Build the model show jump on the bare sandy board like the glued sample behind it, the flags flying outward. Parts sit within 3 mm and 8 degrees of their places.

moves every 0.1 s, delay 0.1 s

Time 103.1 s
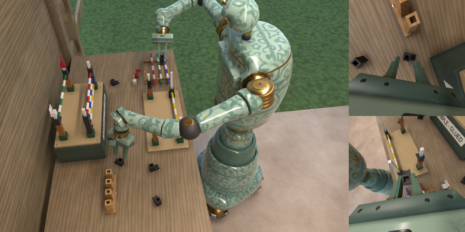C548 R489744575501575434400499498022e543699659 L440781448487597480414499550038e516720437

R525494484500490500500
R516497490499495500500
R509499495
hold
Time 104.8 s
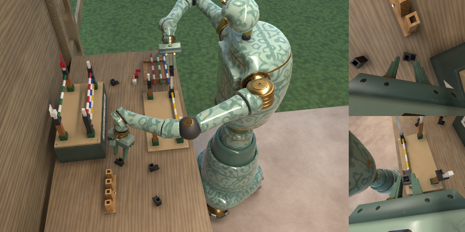C548 R498746556507575434401499488022e531695653 L440781448487597480414499550038e516720437

hold
hold
hold
R500509500
R500520500 L500500500
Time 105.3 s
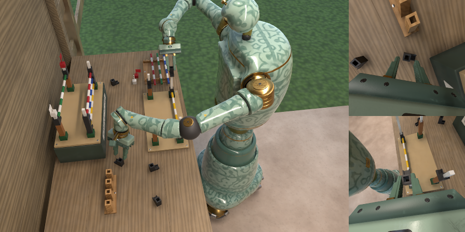C548 R498747556507575434401499488022e531696653 L440781448487597480414499550038e516720437

R501532500 L500505499
R501540501 L499511498
R500541501500500500500 L498516496
R500538500e491508495 L498518496
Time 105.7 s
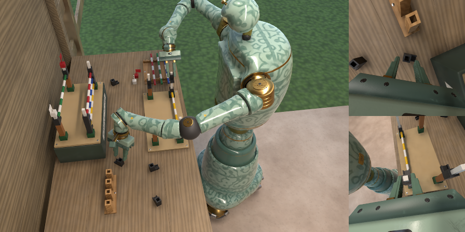C548 R498760556508575434401500488022e529700652 L440784447487597480414499550038e516722438

R501527500500500500500 L499516497
R501516500 L499510498
R501507501 L500504498
hold
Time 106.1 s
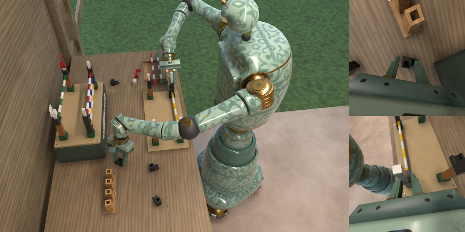C548 R498772556508575434401500488022e526703650 L439791446487597480414499550038e516725441

hold
R500500500500500500516 L500500500500500500475
hold
hold
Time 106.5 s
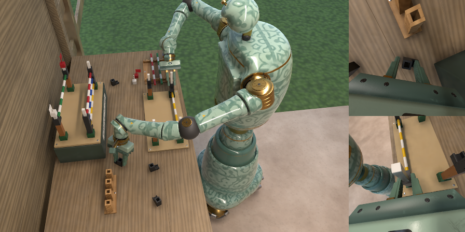C548 R498773556508575434401500488038e526703650 L439791446487597480414499550021e516725441

L501499500
R501498500 L501497500
R500490504 L501489500
R498482512 L502479501500501500500
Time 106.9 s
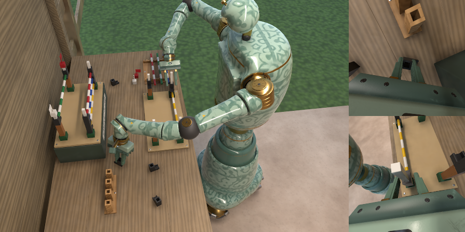C548 R498772556508575434401500488038e527703651 L439790446487597480414499550021e516724440

R494481526501500500500 L507466504500505500500e504483481
R489486540503500500491 L511455508500510500500e507478474
R485496548505500501500 L515451510500514499500
R483505551506500501500 L517453511500517499500
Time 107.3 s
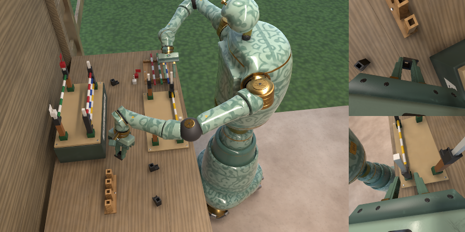C548 R495766569508577436401500488028e537702657 L443775448484597481419499559021e519716430

R482510552506500501500 L517453512500518499500
R482512553506500501500 L519454513500519499500
R482515553507500501500 L521454515500519499500
R483518551507500500500 L523458516500519500500
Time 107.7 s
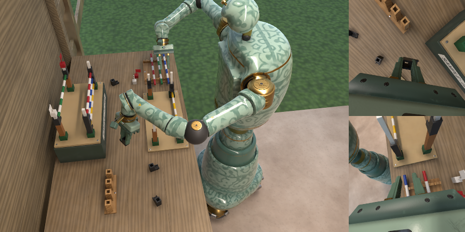C548 R488769589507581442401500488029e542703659 L449757453481597485436499576021e522710423

R484521547507500500500 L528465519500519499500
R486523540506500501500e494499498 L534475522500518499500
R491522526505500501500 L539486526501519499500
R495518511 L542495528501519499500
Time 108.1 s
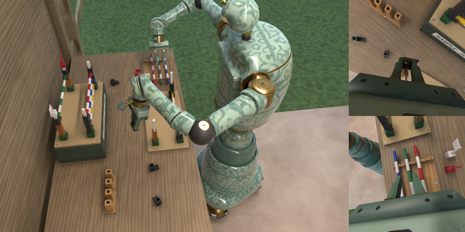C548 R481779611506586450401501488029e541704659 L463741462476597491462499593021e527703416

R499511503 L541500527500517499500
L538501525500515499500
R500500500 L528502519500510499500
L518503512500505499500
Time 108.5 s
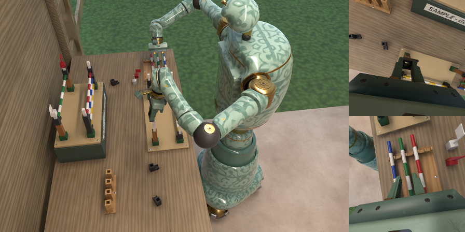C548 R481783612506587452401501488029e540704658 L479741472475597496483500599021e530702413

L509502506
hold
L501500501
hold
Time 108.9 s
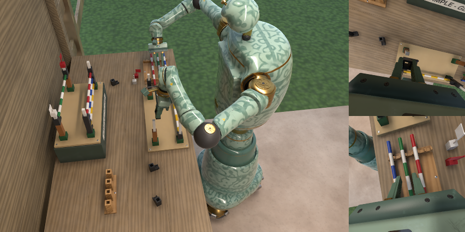C548 R481783612506587452401500488029e540704658 L483742475476597497488500599021e530702413

hold
hold
L494501499
L488503498501500500500
L488505498
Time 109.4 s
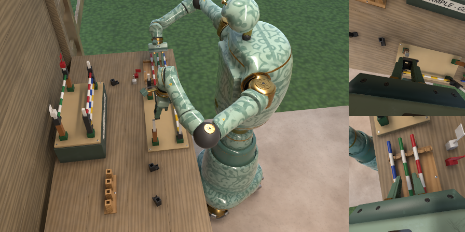C548 R481783612506587452401500488029e540704658 L482742475476597497488500599021e529702413

L492506498
L496505499
L499505500
L500504500
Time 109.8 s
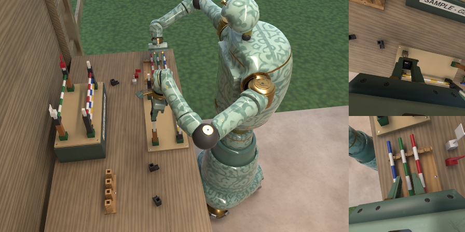C548 R481783612506587452401500488029e540704658 L478745474476597498488499599021e529705414

L500504500
hold
hold
hold
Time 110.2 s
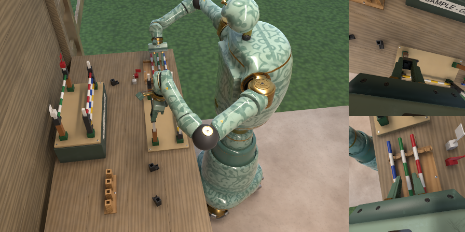C548 R481783612506587452401500488029e540704658 L478746474476597498488499599021e529706414

R501505497 L501510500
R501510494 L501521500
R502515492 L501531500499500501500
R502517491 L501534500
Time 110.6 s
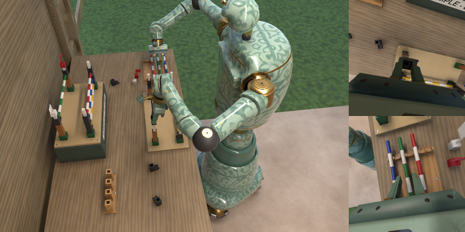C548 R481787610506587452401500488029e538705657 L478755474475597497488500599021e529711414

R502514492 L501528500
R501509494 L500518500
R501505497 L500508500
L501502500
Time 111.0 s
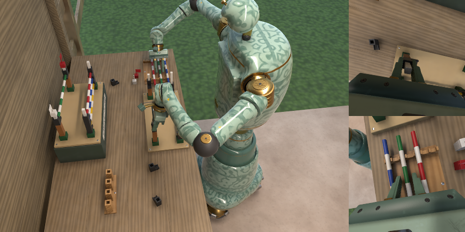C548 R481792607506587452401500488029e536706656 L478764474475597497488500599021e530717414

hold
R501499500500500500478 L501499500500500500517
hold
hold
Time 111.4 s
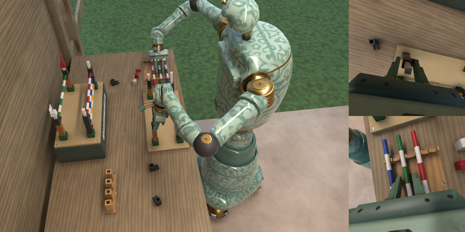C548 R482792607506587452401500488011e536706656 L478763474475597497488500599038e530717414

hold
R500498500 L501498500
R500489500 L503490500
R500478498 L505480500
R500466490 L508467501
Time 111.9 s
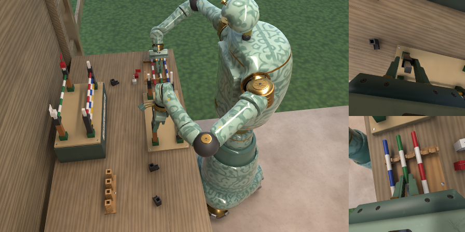C548 R481789607506587452401500488011e537705657 L479761474475597497488500599038e530714414

R500458480 L511459498
R499455473 L508468480500497502500
R499456469 L504484462500494505500
R499458464 L501499453499493506500
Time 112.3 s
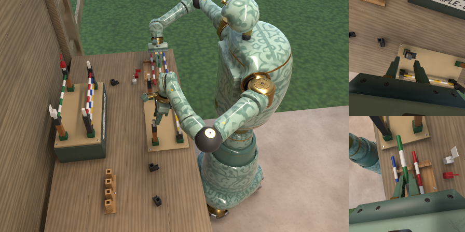C548 R481771598506587452401500488011e538701657 L482747469472596496485499599038e536706407

R499460462 L500511453498493507500
R498464461 L499526462498492508500
R498467458e477484485 L499539471498491508500
R498472454e475481482 L499545477497491507500
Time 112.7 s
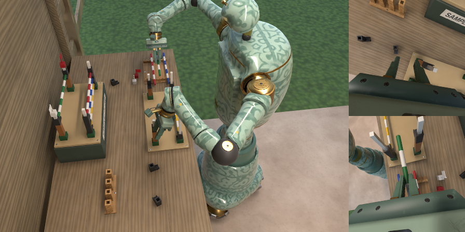C548 R479754581506587452401500488011e530695653 L482754451463592491474499596038e548714399

R498476452 L499546480497492507500
R498481451 L499544483497493507500
R498484448 L498539486498493507500
R497489447 L497529491
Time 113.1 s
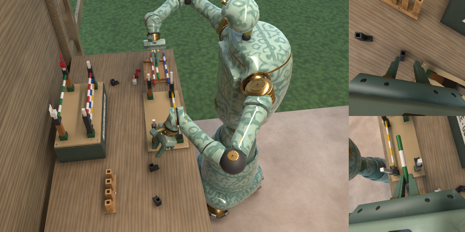C548 R478744560506587452401500488011e517689641 L481774442455588483462499593038e554723398

R497494447 L496519495499499501500
R497497447e474492463 L498509498
R497499447e476494461
R498501447e477497457 L501500500
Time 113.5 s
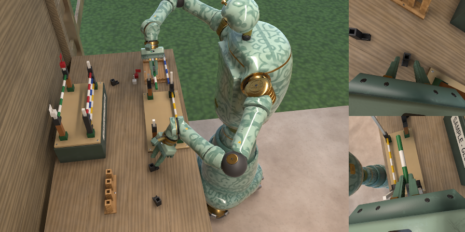C548 R476742539506587452401500488011e508686629 L480781440454587481460499592038e554725399

R497502447e480498456
R496503446499500501500e483498453
R497507449
R498521464
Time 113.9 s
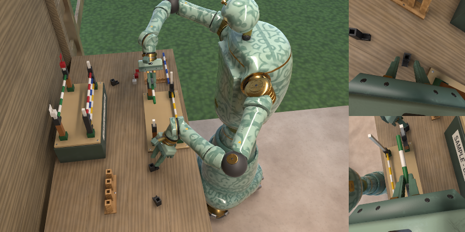C548 R475743513506587451401500488011e497685604 L480781440454587481460499592038e554725399

R498532481
R499531494
R499523500
R500512501
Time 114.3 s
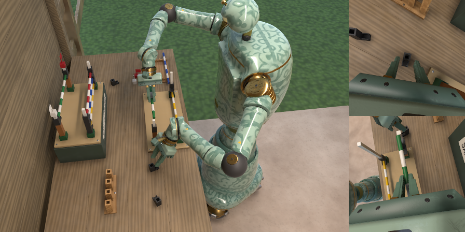C548 R474754505505587451401499488011e495690599 L480781440454587481460499592038e554725399

hold
hold
hold
hold
R500504500
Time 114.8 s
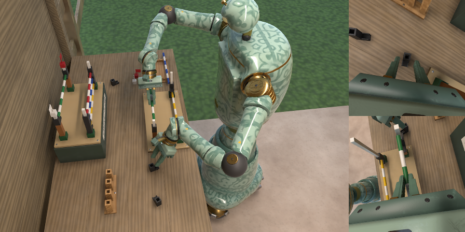C548 R474757505505587451401499488011e495692599 L480781440454587481460499592038e554725399

R499509500
R499508500
R500505501
R500504501
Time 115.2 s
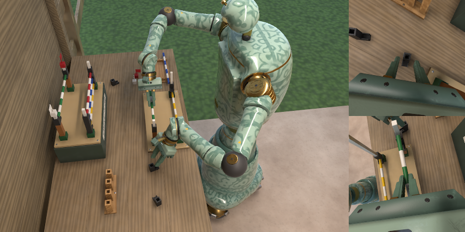C548 R474760505505587451401499488011e494694598 L480781440454587481460499592038e554725399

R500504501
R500502500
hold
hold
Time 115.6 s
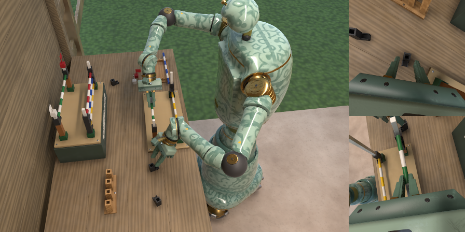C548 R474761505505587451401499488011e494695598 L480781440454587481460499592038e554725399

hold
R501508500 L497505499
R501516500 L494511498
R501516500 L492516497
R501512501 L491517496500500501500
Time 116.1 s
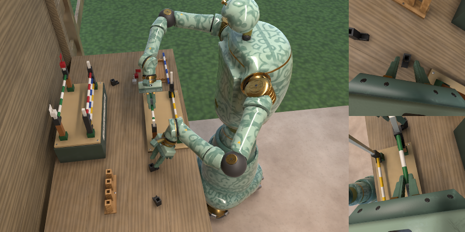C548 R474766505505587451401499488011e494698598 L478784440454587481460499592038e553727400

R501507501 L493514497
L495510498
L498505499
L500501500
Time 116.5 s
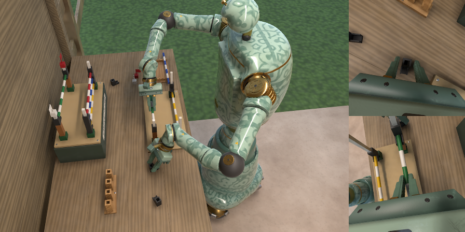C548 R474768505505587451401499488011e494699597 L475790439453586481460499592038e553729401

hold
R500499500500500500517 L500499500500500500475
hold
hold
